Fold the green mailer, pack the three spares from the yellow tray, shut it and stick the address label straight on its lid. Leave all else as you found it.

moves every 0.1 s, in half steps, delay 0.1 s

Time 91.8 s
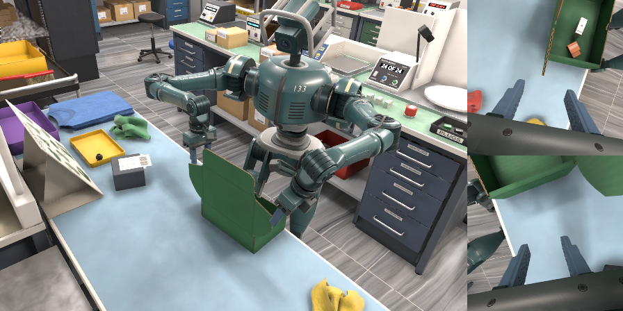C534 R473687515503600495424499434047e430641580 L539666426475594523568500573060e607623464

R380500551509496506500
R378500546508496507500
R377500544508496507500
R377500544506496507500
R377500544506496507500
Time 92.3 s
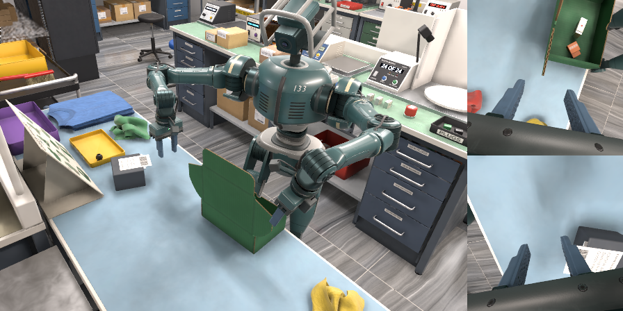C534 R440687528498600501427499432047e429640601 L539666426475594523568500573060e607623464

R380498542508496507500
R380498542508496507500
R377500544508498507500
R377500544506498507500e502494516
R378500542506496507500e500494504
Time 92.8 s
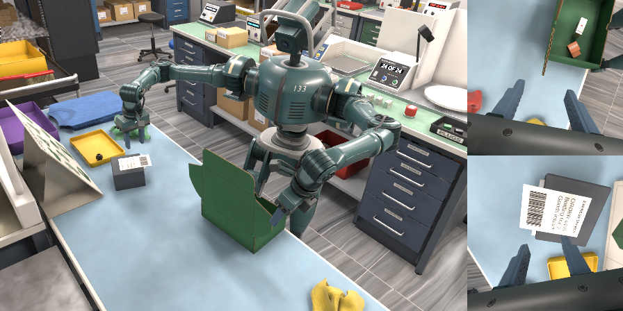C534 R408687540492599508429500430047e430639609 L539666426475594523568500573060e607622464

R378500542506496507500e498494495
R378500542508496507500
R385510540508496507500
R395532536506496507500
R421558525504496506500
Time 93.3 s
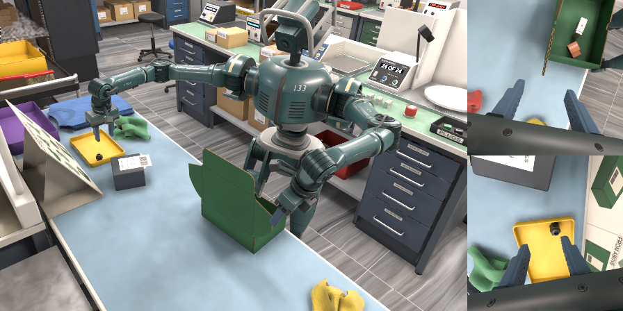C534 R377689552487598514431501427047e429639604 L539666426475594523568500573060e607622464

R460580510
R489572500
R501538496
R501508496
R501498498499500502500
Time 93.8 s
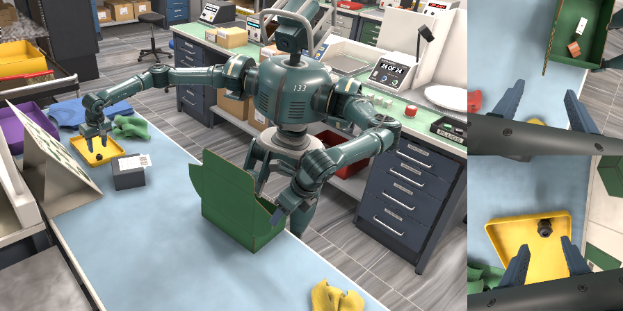C534 R372702553485598514432501427047e429642602 L539666426475594523568500573060e607622464

hold
hold
R497540497500500500496
R496576494
R499572497
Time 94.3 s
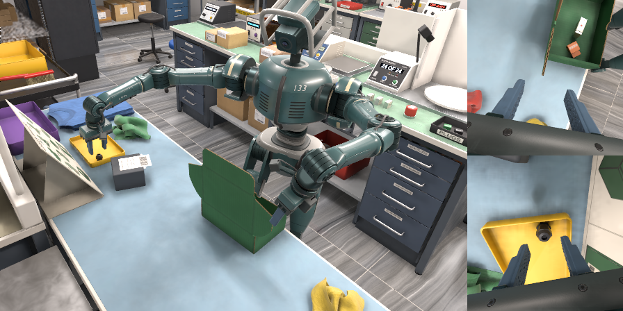C534 R371710553485598514432500427043e429645600 L539666426475594523568500573060e607622464

R501540498500500500496
R500516500
R500504500500500500496
hold
R500500500500500500496
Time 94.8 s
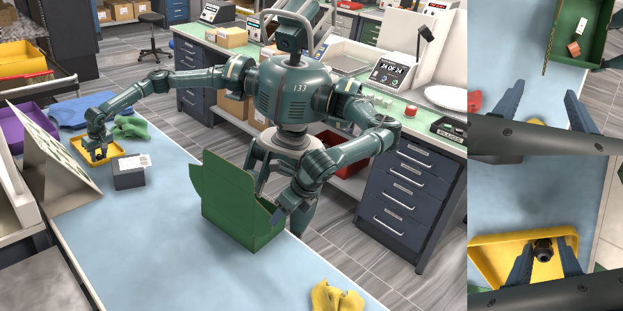C534 R371716553485598514432500427035e429647599 L539666426475594523568500573060e607622464

hold
R501500498498500499496
hold
R500500500500500500496
hold
R500500500500500500496
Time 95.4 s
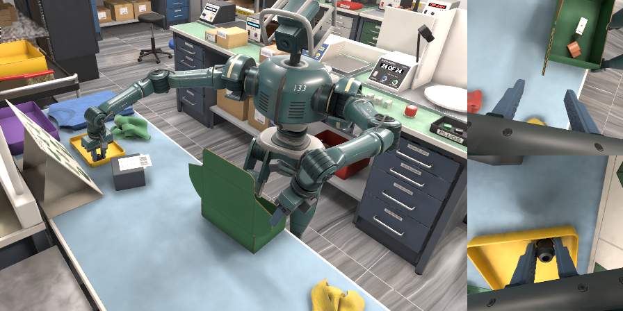C534 R371716553485598514432500427026e429647599 L539666426475594523568500573060e607622464

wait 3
R500448500
R502398501
R509374499
R522384494
R555414481
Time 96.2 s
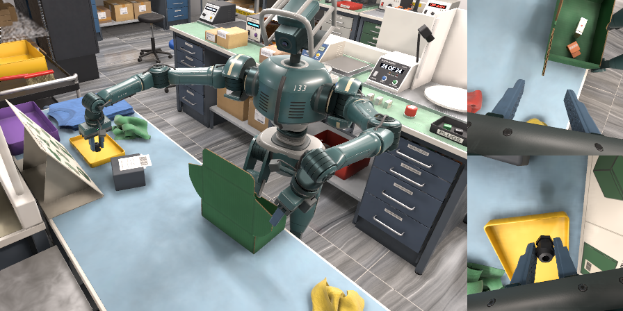C534 R373695552485598513432500427026e429640603 L539666426475594523568500573060e607622464

R588448468
R609478464
R617494460e500494511
R618502459e498494499
R620500458
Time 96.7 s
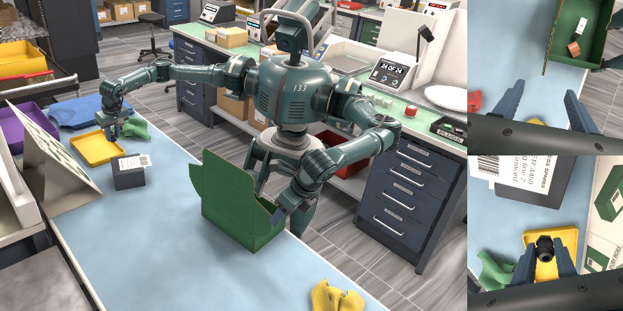C534 R398685543484598514432499427026e430638607 L539666426475594523568500573060e607622464

R620502458
R620502458
R621502456500500500500
R620502458
R620502458
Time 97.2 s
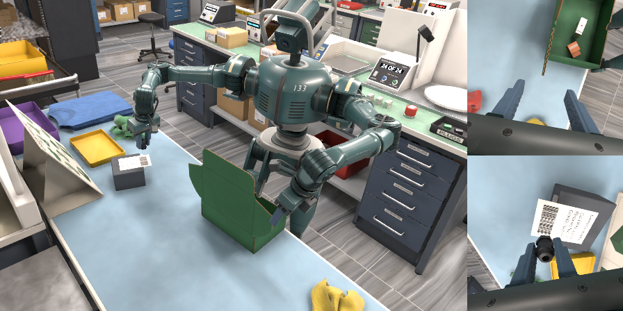C534 R432685531484598514432499427026e429639597 L539666426475594523568500573060e607622464

R620500459e504496426 Le502500501
R618500459e507482419
R618498459e513468413 Le498498499
R618498457e519466409
R615498453e531462400
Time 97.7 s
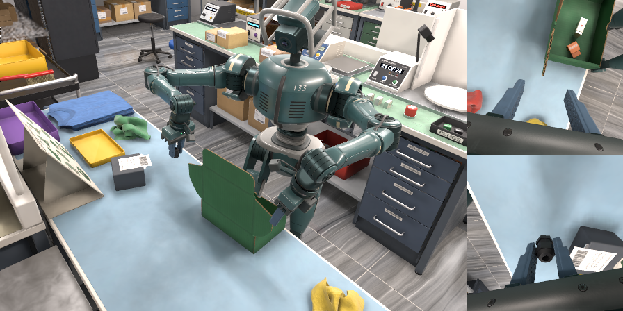C534 R461685521484598514432500427026e431634574 L539666426475594523568500573060e607622464

R613500444e543472392
R606500434e554482390
R599498425e563478396
R593498419e574476400
R590504415
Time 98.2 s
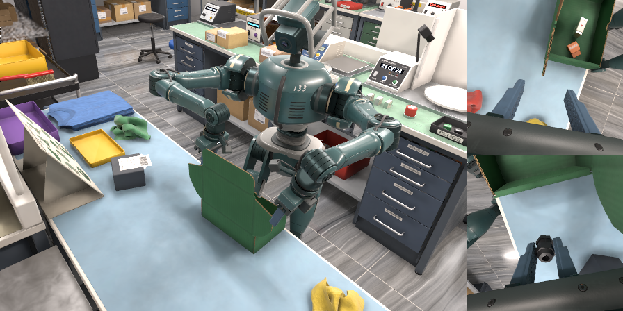C534 R489684504485598515432500427026e446627546 L539666426475594523568500573060e607622464

R586516418
R567550434
R543588457
R519614480
R503616493
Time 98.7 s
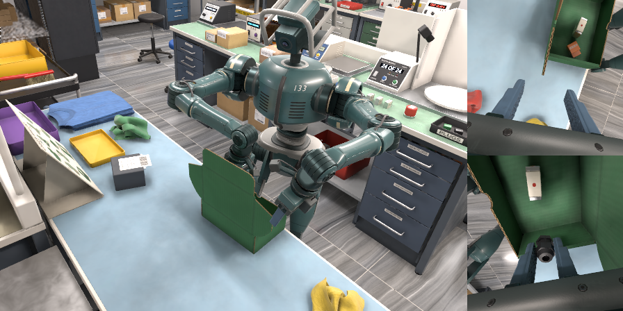C534 R507697487485598515432500427026e462636530 L539666426475594523568500573060e607622464

R498594499
R497564501
R497532501
hold
hold
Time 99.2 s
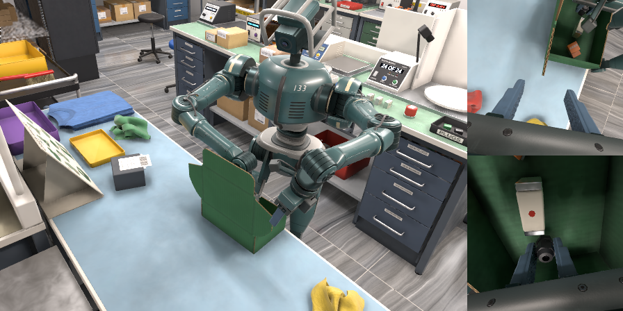C534 R507716487485598514432500427026e463644530 L539666426475594523568500573060e607622464

hold
R500500500500500500514
hold
hold
hold
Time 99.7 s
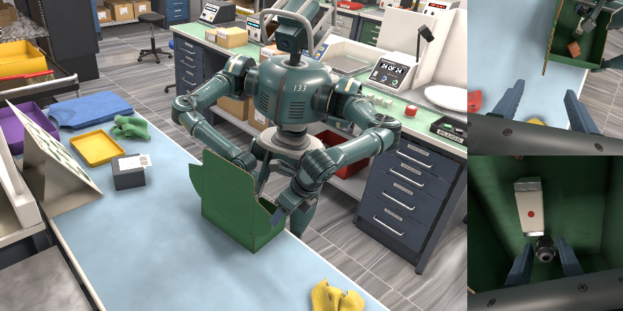C534 R507716487485598514432500427040e463644530 L539666426475594523568500573060e607622464

R500492500
R500450500
R500406500
R495388507498498499500
R486392518496496494500
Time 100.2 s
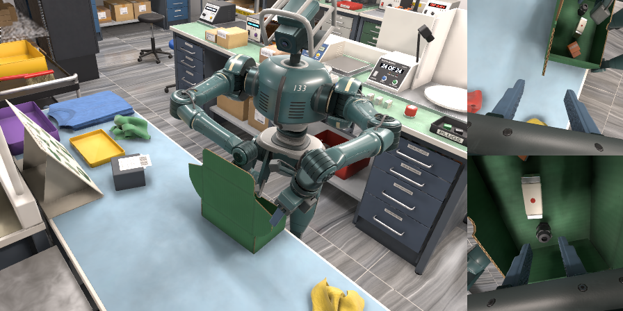C534 R506696488486598513433500426040e460636531 L539666426475594523568500573060e607622464

R468410537488494487500
R449432557482490480500
R437454572477488476500
R434470575476488473500
R427476570475488471500
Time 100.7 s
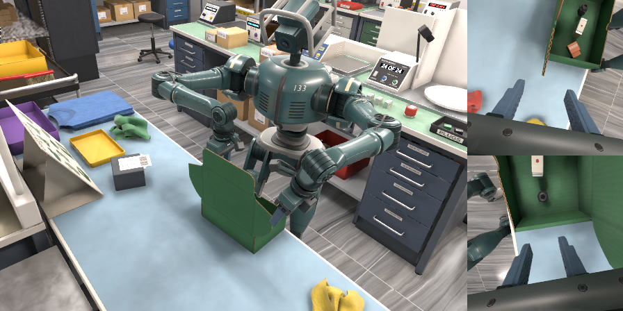C534 R493682502503600495439498421040e438631557 L539666426475594523568500573060e607622464

R421476557474490468520e435520668
R416476516472498463500e461520646
R412476472473508459500
R413482437477516461500
R424486427479518466500
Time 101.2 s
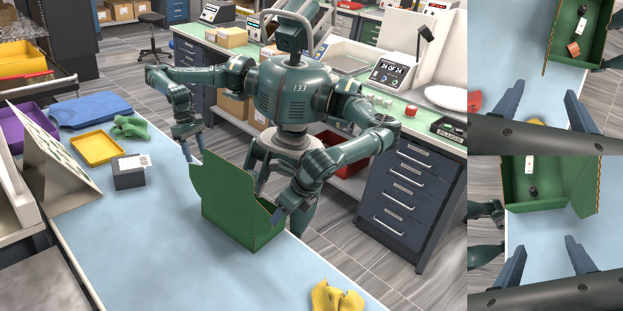C534 R471676503534589470437498423060e429637590 L539666426475594523568500573060e607622464

R454490449487514480500
R483496483
hold
hold
R500502500
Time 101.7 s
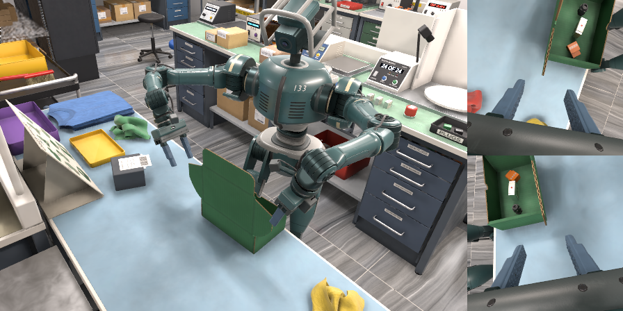C534 R465675496540584463432499427060e429638590 L539666426475594523568500573060e607622464

hold
hold
R503502499
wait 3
R501500498 L501500498
R500500494501498498500 L503500497 B498501497
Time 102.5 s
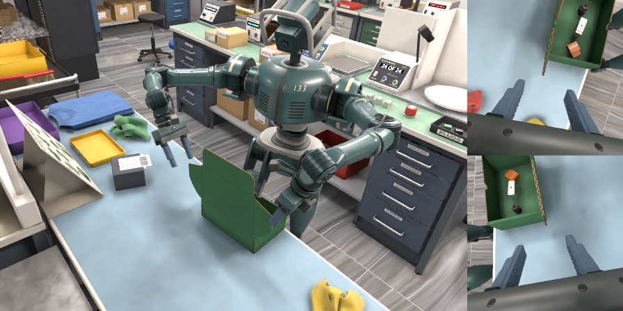C534 R465675496539584463432499427060e429639589 L539666426475594523568500573060e606622464

R500500485 L506500491500498500500 B496501494
R499500480500496500500 L509500488500496500500 B493502492
R500500474 L510500485500496500500 B492503490
R502500468500494500500 L514500482500494500500 B490504487
R502498462500494500500 L515500478500494500500 B489504484
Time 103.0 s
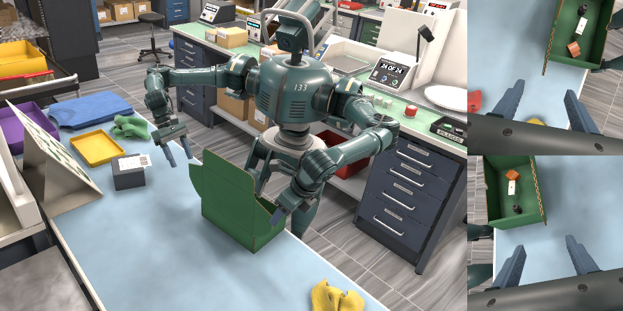C534 R465675496540584463432500427060e432639590 L539666425475594523568500573060e605622465

R502500458500494500500 L517500474500494500500 B487504483
R501500455500492500500 L519500475500492500500 B486505482
R501500453499492502500 L519500473500492500500 B485505481
R502498451499492502500 L523500470500492500500 B485505480
R502498451500492500500 L520500471500492500500 B485505480
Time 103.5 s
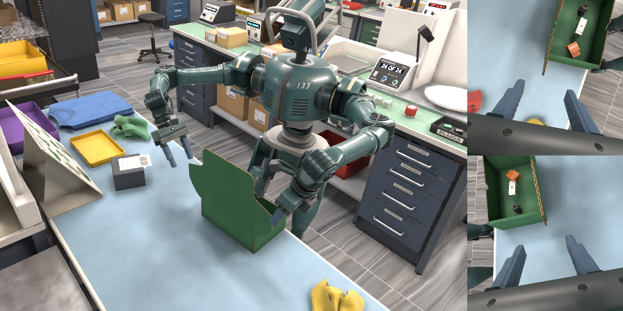C534 R466675496540584463432500426060e441639590 L539666425475594524568500573060e602623468

R500500452498492499500 L517500472498492499500 B486505480
R501500453498494499500 L517500472498492499500 B486505481
R502500458500494500500 L517500474500492500500 B487505482
R501498460500494500500 L515500478500494500500 B487504484
R501500464500494500500 L514500480500496500500 B489504486
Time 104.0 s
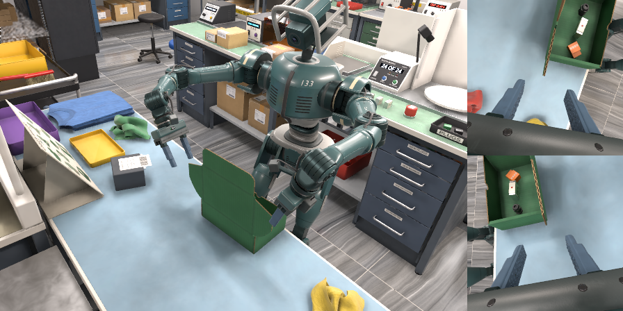C534 R465675496540584463432500427060e452639590 L538666425475594523568500573060e599624471

R500500472499496502500 L511500483500496500500 B491503488
R499500476499496502500 L508500486500496500500 B493503490
R498500482 L506502490 B495502492
R500500489 L504500495500498500500 B497501495
hold
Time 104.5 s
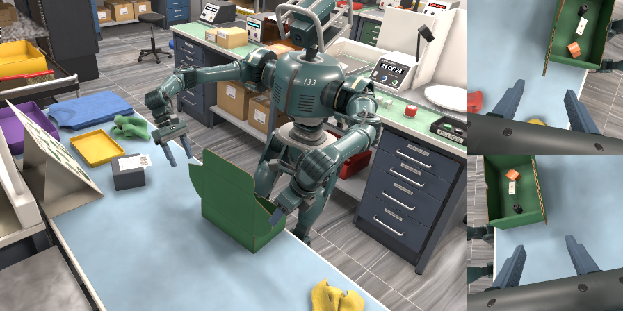C534 R465675496540584463432500427060e457639590 L538666426475594524569500573060e596624473

L501500498
hold
hold
L499500502
hold
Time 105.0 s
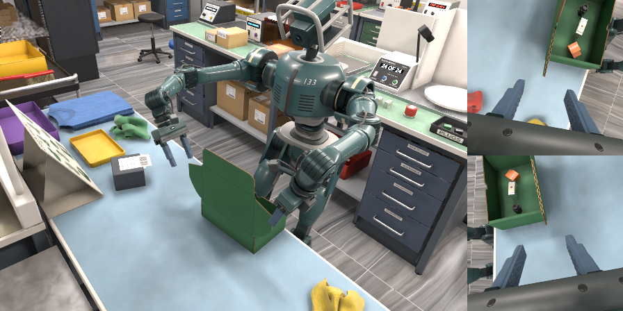C534 R465675496540584463432500427060e457639590 L538666426475594524568500573060e596624473

hold
R501502498500500500485 L497502501500500500485
R511512487 L488510508
R520522476 L478522517
R525528469 L475528520
